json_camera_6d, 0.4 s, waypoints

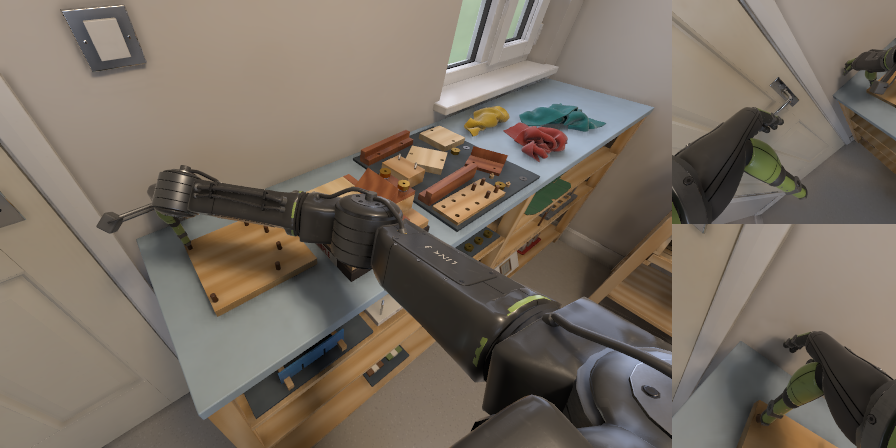R -352 -8 662, -18 55 82, -60 -72 35, 96, tips 14 -14 122, 24 106 124, 7 106 125, -10 40 66, -21 39 59. L -498 18 264, 0 73 69, 45 61 -65, 96, tips 15 12 123, 21 -106 124, 4 -106 125, -13 -107 122, -28 -104 102. Base. Camera 513, 0 -73 -68
{"right": {"position": [-0.352, -0.008, 0.662], "rotation": [-0.778, 0.431, -0.457, -0.603, -0.717, 0.351], "gripper": 0.096, "thumb": [0.014, -0.014, 0.122], "index": [0.024, 0.106, 0.124], "middle": [0.007, 0.106, 0.125], "ring": [-0.010, 0.040, 0.066], "little": [-0.021, 0.039, 0.059]}, "left": {"position": [-0.498, 0.018, 0.264], "rotation": [0.893, -0.307, 0.329, 0.450, 0.612, -0.650], "gripper": 0.096, "thumb": [0.015, 0.012, 0.123], "index": [0.021, -0.106, 0.124], "middle": [0.004, -0.106, 0.125], "ring": [-0.013, -0.107, 0.122], "little": [-0.028, -0.104, 0.102]}, "base": [0.000, 0.000, 0.000]}

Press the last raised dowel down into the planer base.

{"right": {"position": [-0.351, 0.005, 0.679], "rotation": [-0.780, 0.432, -0.453, -0.600, -0.722, 0.344], "gripper": 0.096, "thumb": [0.016, -0.010, 0.123], "index": [0.024, 0.106, 0.124], "middle": [0.007, 0.107, 0.125], "ring": [-0.010, 0.040, 0.066], "little": [-0.021, 0.039, 0.059]}, "left": {"position": [-0.498, 0.018, 0.264], "rotation": [0.893, -0.307, 0.329, 0.450, 0.611, -0.651], "gripper": 0.096, "thumb": [0.015, 0.012, 0.123], "index": [0.021, -0.106, 0.124], "middle": [0.004, -0.106, 0.125], "ring": [-0.013, -0.107, 0.122], "little": [-0.028, -0.104, 0.102]}, "base": [0.000, 0.000, 0.000]}
